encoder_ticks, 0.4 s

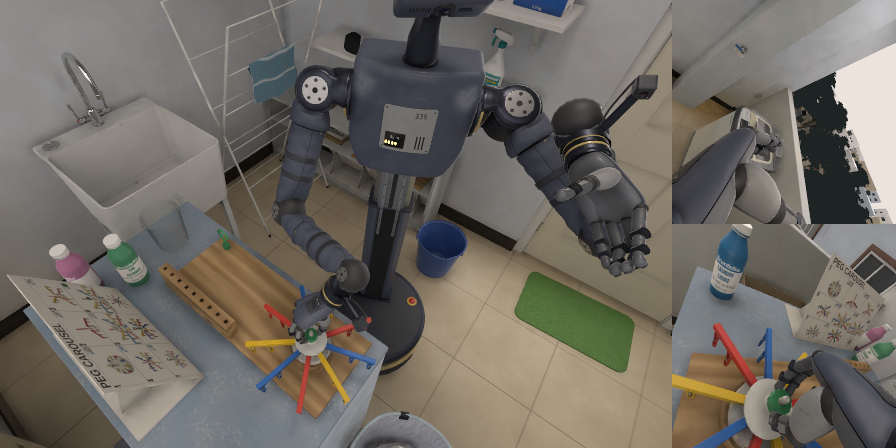R joints 26 12 -44 96 -11 -112 93, 507 -146 128, 1 0 -100, 51 -86 0, 25, tips 15 27 124, 24 66 125, 6 67 125, -10 42 56, -22 42 51. L joints 56 41 -12 139 28 -103 145, 514 247 656, 85 -52 4, -50 -80 34, 96, tips 15 12 123, 21 -106 124, 4 -106 125, -13 -107 122, -28 -104 102. Torso joints 919. Base. Camera 876 -25 1003, -64 -12 -76, -21 98 2
2346,2184,1543,3141,1918,771,3111,25,15,27,124,24,66,125,6,67,125,-10,42,56,-22,42,51,2690,2520,1909,3630,2367,881,3698,96,15,12,123,21,-106,124,4,-106,125,-13,-107,122,-28,-104,102,919,0,0,2048

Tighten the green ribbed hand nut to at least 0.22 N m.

2333,2265,1514,3217,1978,879,2974,32,14,23,124,24,70,125,6,72,125,-10,41,56,-22,42,50,2692,2519,1907,3630,2367,879,3698,96,15,12,123,21,-106,124,4,-106,125,-13,-107,122,-28,-104,102,919,0,0,2048
